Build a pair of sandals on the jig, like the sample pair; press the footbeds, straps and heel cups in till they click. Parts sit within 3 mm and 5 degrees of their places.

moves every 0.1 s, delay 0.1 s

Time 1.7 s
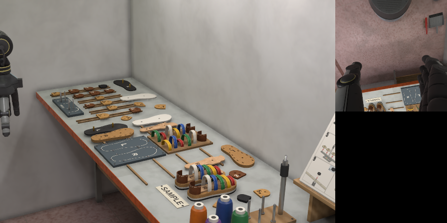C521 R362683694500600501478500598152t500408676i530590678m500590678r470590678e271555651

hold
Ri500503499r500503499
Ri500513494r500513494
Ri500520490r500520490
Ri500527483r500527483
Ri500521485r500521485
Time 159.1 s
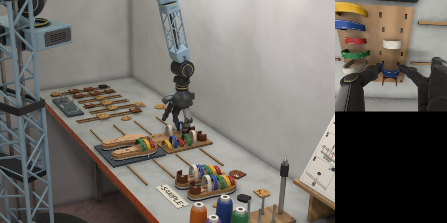C521 R519742826500600500453500588043t500466675i530610669m500531677r470610669e484563809

R482471479i500495503r500495503
R473477469i500494503r500499500
R467484463i500495503r500499500
R463490460i500496502r500498501
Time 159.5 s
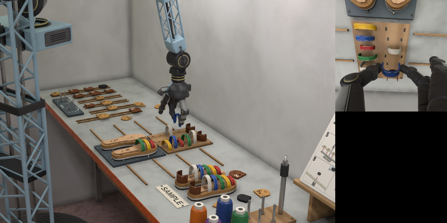C521 R514730819501600500453500588043t500466675i530605672m500531677r470604673e481550805

R463492458i500496502r500495502
R462493458
R463493459i500497501r500496502
R463493459i500497501r500495502
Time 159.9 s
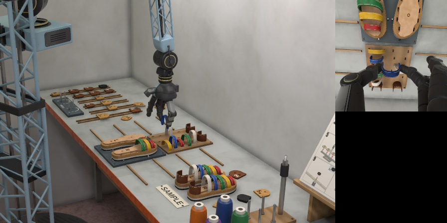C521 R499727802501600500453500588043t500466675i530600674m500531677r470600674e478543796

R463493459
R462494458i500497501
R463495459
R464498459
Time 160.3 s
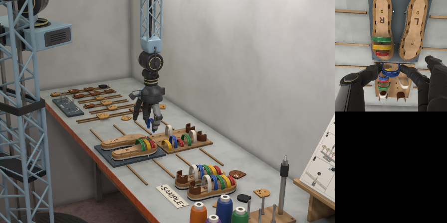C521 R484724785500600500453500588043t500466675i530596676m500531677r470595676e476539787

R465504462e498504473
R473513471e504515480
R483522480e509523489
R493527491e513529500
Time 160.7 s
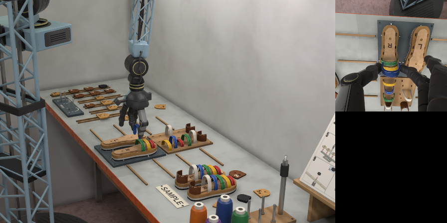C521 R471725770500600500453500588043t500466675i530595676m500531677r470595676e475540777

R497527498e512529503
R499518500500500500500e508519504
R500509500
hold
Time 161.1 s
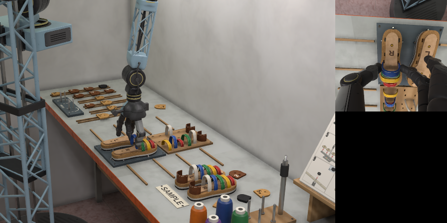C521 R469735768500600500453500588043t500466675i530595676m500531677r470595676e480551777

R500501501
hold
hold
hold
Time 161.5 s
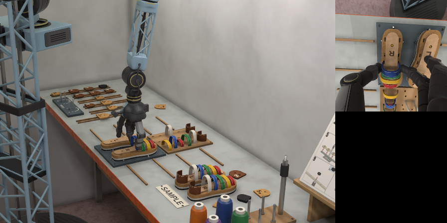C521 R469736768500600500453500588043t500466675i530595676m500531677r470595676e480551777

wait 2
R499501500500499500500
R499503500
R499505500
R500506500
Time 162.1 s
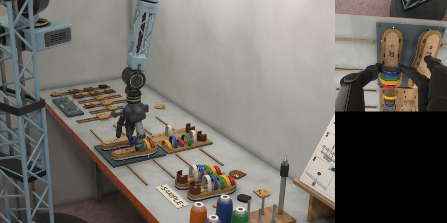C521 R469737768500600500452500588043t500466675i530595676m500531677r470595676e480552777

R500508500
R500509500
R500511501
R500512500
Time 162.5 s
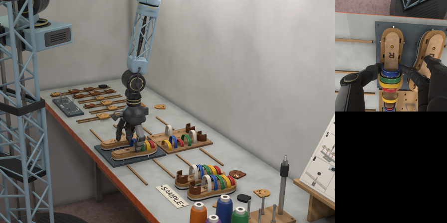C521 R469740768500600500452500588043t500466675i530595676m500532677r470595676e481556778

R500515500
R500517501
R500517501
hold
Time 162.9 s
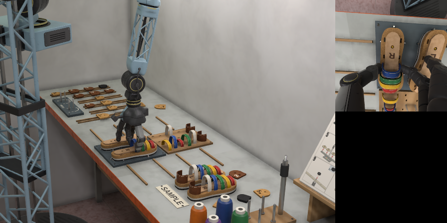C521 R469741767501600500452501588043t500467674i530595676m500532676r470595676e482557779

hold
R500509501t500529491m500454482
R500502501t500526492m500458484
R500499501t500525493m500461486
R500496501t500524493m500463486
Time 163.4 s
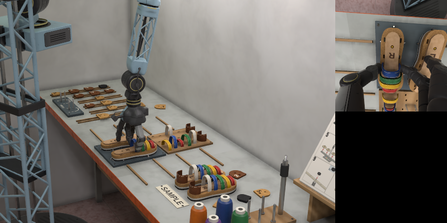C521 R469740768500600500452500588043t500466674i530595676m500532676r470595676e482556779

R499496500t500523493m500464487
Rt500522494m500465488
Rm500466488
hold
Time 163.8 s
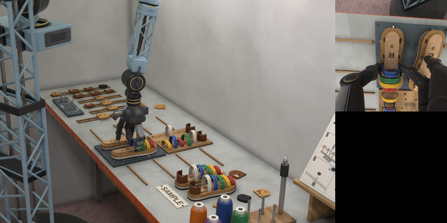C521 R469739768500600500452500588043t500465675i530595676m500532677r470595676e481555779

Rt500522494m500467488
Rt500521494
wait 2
R500501500t500511497m500483495
R500502500t500501500m500499500
R500502500t500499500m500501500
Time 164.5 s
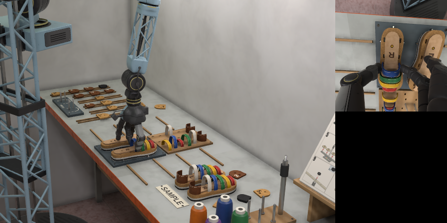C521 R469739768500600500452500588044t500465675i530595676m500532678r470595676e481555778

hold
Rt500499500
Rt500499500m500500499
R500499500t500495500i500502499m500504500r500502499
R500494500t500491500i500515492m500508500r500515492
R500481500t500493500i500517491r500517491
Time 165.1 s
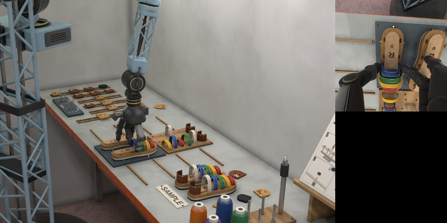C521 R469739768500600500452500588055t500460675i530599674m500538677r470599674e481555778

R500468501t500496500i500516490m500504500r500516490
R503464505i500515489r500515489
R508468512i500513491r500513490
R518478524m500500501
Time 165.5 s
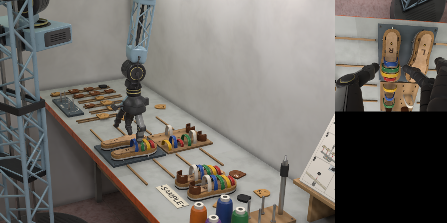C521 R470728769500600500452500588062t500456675i530617663m500541677r470617663e477544778

R527486535i500505496r500505496
R532494543
R532499544
R533502544
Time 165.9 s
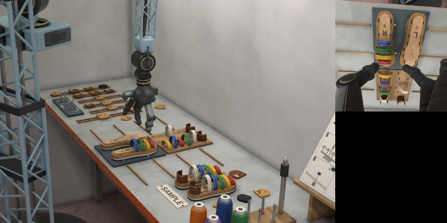C521 R480722783500600500452500588062t500456675i530624657m500542678r470624657e475537785

R533503544
R533502545
R532503545
R532506544
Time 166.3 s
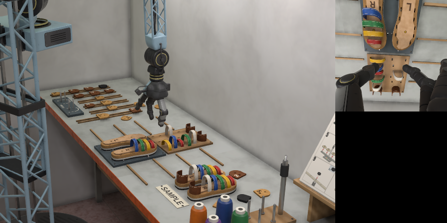C521 R493724801500600500452500588062t500456675i530624657m500542678r470624657e476539796

R531512542
R524520532
R517527522e510528520
R508535510e511532517
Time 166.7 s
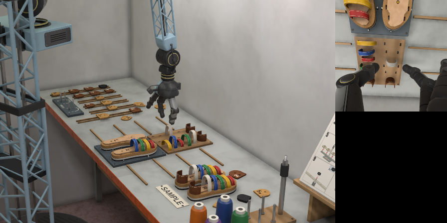C521 R504731817499600500452500588062t500456675i530624657m500542678r470624657e480549806

R503539504e512537510
R500535499
R500526499
R499514499
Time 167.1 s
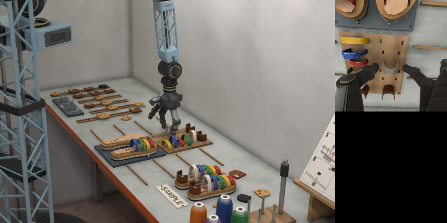C521 R505744818500600500452500588062t500456675i530624657m500542678r470624657e483559809

R499506500
hold
hold
hold
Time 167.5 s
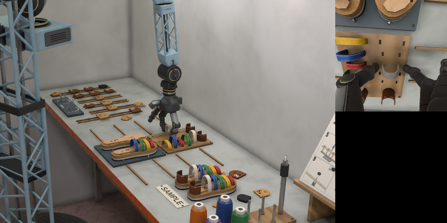C521 R505746818500600500452500588062t500456675i530624657m500542678r470624657e484563809

R501500500500501500500t500501501m500498500
Rt500504501m500495500
R501501499t500505500
Rt500505500m500494500
R500500500t500505500m500494500
